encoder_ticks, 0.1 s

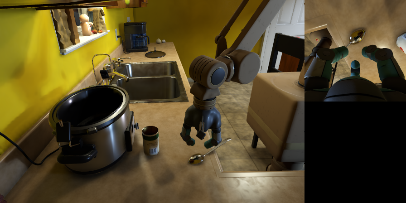R joints 62 49 139 -4 91 72, 298 -530 77, -7 -2 -100, -69 -72 6, 33, tips 0 -27 119, 23 13 119, -23 13 119. Torso joints 227. Camera 794 -643 446, -90 -5 -43, -3 100 -5
2749,2608,3624,2001,3086,2867,33,0,-27,119,23,13,119,-23,13,119,227

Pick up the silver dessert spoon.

2728,2604,3632,1954,3105,2714,22,0,-21,116,16,9,115,-16,9,115,227
